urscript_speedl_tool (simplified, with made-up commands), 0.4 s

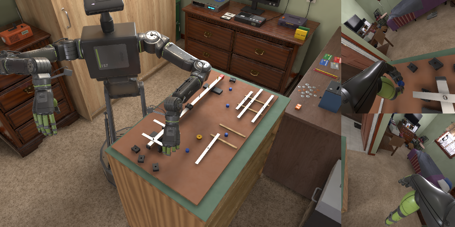R -478 763 748, 0 100 0, 14 0 -99, 96, tips 15 -12 123, 21 106 124, 4 106 125, -13 107 122, -28 104 102. L -37 987 768, 0 100 0, 12 0 99, 11, tips 14 -32 124, 23 -59 125, 7 -56 125, -10 -40 61, -21 -40 56. Base. Camera 1926, -2 70 72, 100 3 0

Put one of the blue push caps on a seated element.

right: speedl(in_tool([0.000, 0.000, 0.000, 0.00, 0.00, 0.00]), a=5)
right: rq_move(0)
right: set_thumb([0.000, 0.000, 0.000])
right: set_index([0.000, 0.000, 0.000])
right: set_middle([0.000, 0.000, 0.000])
right: set_ring([0.000, 0.000, 0.000])
right: set_little([0.000, 0.000, 0.000])
left: speedl(in_tool([0.159, 0.144, -0.083, 0.00, 0.00, 0.00]), a=5)
left: rq_move(255)
left: set_thumb([0.003, -0.009, -0.003])
left: set_index([0.000, 0.006, -0.002])
left: set_middle([-0.002, 0.006, -0.001])
left: set_ring([0.000, -0.002, -0.011])
left: set_little([-0.002, -0.002, -0.007])
set_base([0.000, 0.000, 0.000])
